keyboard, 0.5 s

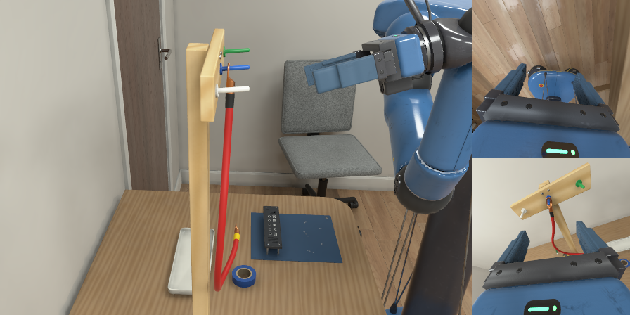R 116 196 594, -96 29 -2, 5 24 97, 94. L 498 839 542, -1 100 -1, -86 0 52, 94. Base. Camera 841, 1 48 88, 100 -3 0

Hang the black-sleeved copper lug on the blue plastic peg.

R> d2 r1
